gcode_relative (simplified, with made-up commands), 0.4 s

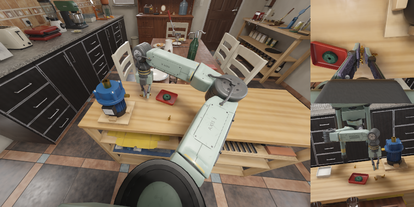R 708 104 64, 0 0 -100, 9 100 0, 11. Base. Head 5 47. Camera 235 7 490, 68 6 -73, 9 -100 0

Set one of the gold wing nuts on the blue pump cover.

G91 G1 X-10.4 Y18.2 Z61.7 A0.2 B-0.2 C31.5 S0.3
